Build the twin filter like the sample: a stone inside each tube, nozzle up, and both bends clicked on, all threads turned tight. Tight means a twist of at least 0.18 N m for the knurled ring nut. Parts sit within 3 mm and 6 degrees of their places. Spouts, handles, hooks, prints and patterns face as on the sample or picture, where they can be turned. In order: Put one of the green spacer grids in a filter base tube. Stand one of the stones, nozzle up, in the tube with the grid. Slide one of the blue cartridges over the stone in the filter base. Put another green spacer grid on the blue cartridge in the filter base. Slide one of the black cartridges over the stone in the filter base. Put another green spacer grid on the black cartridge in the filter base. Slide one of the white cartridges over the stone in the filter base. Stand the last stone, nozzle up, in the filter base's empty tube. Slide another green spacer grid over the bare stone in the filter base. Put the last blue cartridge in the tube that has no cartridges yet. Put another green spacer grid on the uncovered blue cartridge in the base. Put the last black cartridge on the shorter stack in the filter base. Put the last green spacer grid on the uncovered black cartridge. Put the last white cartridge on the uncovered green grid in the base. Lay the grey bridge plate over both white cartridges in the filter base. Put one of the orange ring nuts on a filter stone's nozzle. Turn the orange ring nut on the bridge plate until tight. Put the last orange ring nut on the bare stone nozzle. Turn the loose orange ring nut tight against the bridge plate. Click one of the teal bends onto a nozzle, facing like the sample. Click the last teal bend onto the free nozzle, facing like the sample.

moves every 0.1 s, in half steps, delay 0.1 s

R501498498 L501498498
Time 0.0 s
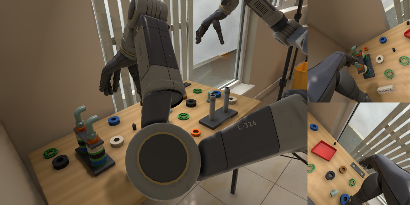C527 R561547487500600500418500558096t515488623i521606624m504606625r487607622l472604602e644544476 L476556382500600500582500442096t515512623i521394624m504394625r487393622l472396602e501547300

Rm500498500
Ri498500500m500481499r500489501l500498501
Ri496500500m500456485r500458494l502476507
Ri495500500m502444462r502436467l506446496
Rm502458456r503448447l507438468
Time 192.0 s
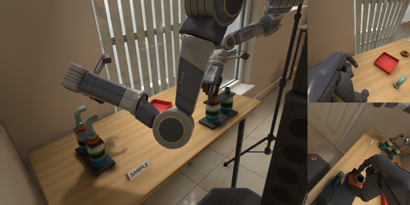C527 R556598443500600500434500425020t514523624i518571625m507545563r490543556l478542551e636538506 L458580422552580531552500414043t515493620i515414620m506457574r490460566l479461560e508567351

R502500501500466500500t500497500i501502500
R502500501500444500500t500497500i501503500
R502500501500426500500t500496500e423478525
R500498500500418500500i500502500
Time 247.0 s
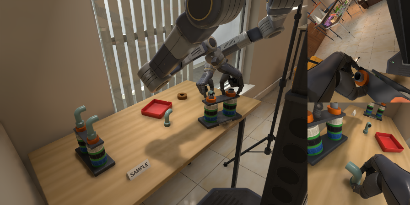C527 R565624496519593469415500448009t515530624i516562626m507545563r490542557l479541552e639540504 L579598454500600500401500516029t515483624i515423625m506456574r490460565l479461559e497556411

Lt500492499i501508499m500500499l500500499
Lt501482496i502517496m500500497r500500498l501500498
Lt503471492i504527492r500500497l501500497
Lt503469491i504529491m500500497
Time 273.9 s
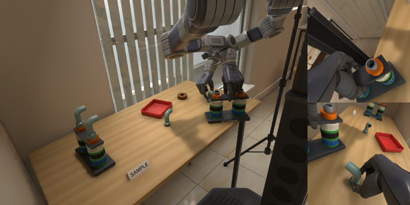C527 R565624496519593469415500448008t516529625i515561626m507545563r490543557l479541551e639540504 L575602451500600500499500600026t514482624i515426625m506456568r490460561l480461555e516537439

Lt505465489m500500497r500499497l500499498
hold
Lm500500497l500499499
L499496497
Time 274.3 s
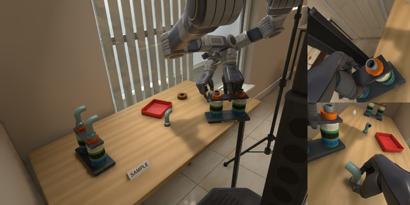C527 R565624496519593469415500448008t516529625i515561626m507545563r490543557l479541551e639540504 L575602451500600500499500600026t515482624i515426625m506456565r491459557l479460552e517537439

L499494497m500499498r499499499l500499499
L501492498
L501488498
hold
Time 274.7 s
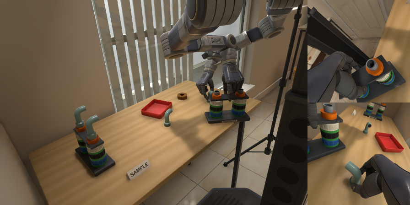C527 R565624496519593469415500448008t516529625i515561626m507545563r490543557l479541551e639540504 L575601451500600500499500600026t515482624i515426625m506455562r490458556l479459551e516537439

L500486496r500498499l500499500
L500486496
hold
hold
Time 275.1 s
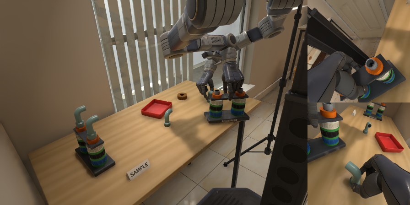C527 R565624496519593469415500448008t516529625i515561626m507545563r490543557l479541551e639540504 L575601451500600500499500600027t516482625i515426625m506455562r490457556l478458551e516537439

hold
Lt501465489
L499488497
L496486498500494500500
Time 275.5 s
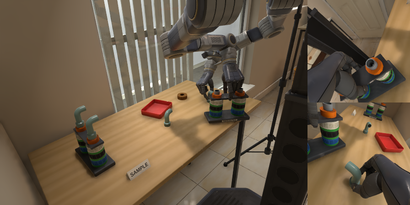C527 R565624496519593469415500448008t516529625i515561626m507545563r490542557l479541551e639540504 L575601451500600500499500600027t516482625i515426625m506455562r490457556l478458551e516537439

L494486499500488500500e487492501
L492482499500484500500
L489482500500480500500
L487488501500478500500
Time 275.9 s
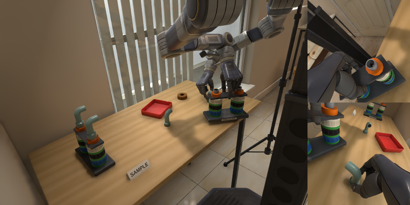C527 R565624496519593469415500448008t516529625i515561626m507545563r490543557l479541551e639540504 L574599452500600500489500599027t515482625i515426625m506455562r490457556l478458551e513536439

L487492501500478500500
L487492501502476501500
L488492501502476501500
L487492501500476500500
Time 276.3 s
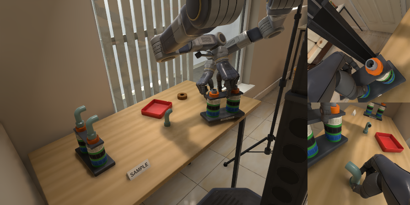C527 R565624496519593469415500448008t516529625i515561626m507545563r490543557l479541551e639540504 L570599453500600500471500596027t515482625i515426625m506455562r490457556l478458551e508538435

L487492499501476498500
L487490501501478498500e476502485
L487490501500478500500e478500486
Rt501508498i501492497 L488492501500476500500e479504484
